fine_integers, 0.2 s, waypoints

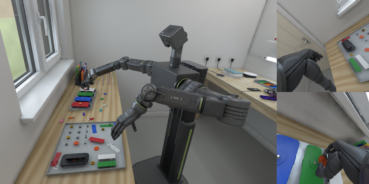R 499 -665 871, 0 0 -100, 66 -75 0, 13, tips 15 21 91, 15 56 92, 5 37 56, -8 35 50, -18 34 45. L 476 272 1083, 0 0 -100, -100 0 0, 81, tips 13 10 103, 18 -89 104, 3 -90 105, -11 -90 102, -24 -88 86. Base. Camera 692 779 1525, -42 -81 -42, -90 43 8
49901,-66523,87135,-29360,-11135,61,1304,1463,2105,9054,1462,5642,9157,492,3697,5644,-821,3454,4991,-1814,3379,4543,47572,27177,108297,22218,-22192,-24,8060,1263,1034,10330,1774,-8904,10425,334,-8954,10525,-1055,-9012,10210,-2367,-8787,8574,0,0,0

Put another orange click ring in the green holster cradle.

50094,-66085,86274,-29435,-10934,127,0,1468,2286,8949,1531,5204,8970,489,3697,5692,-826,3464,4965,-1789,3380,4544,47602,27147,108289,22219,-22191,-1,8060,1263,1034,10330,1774,-8904,10425,334,-8954,10525,-1055,-9011,10210,-2367,-8787,8574,46,35,3
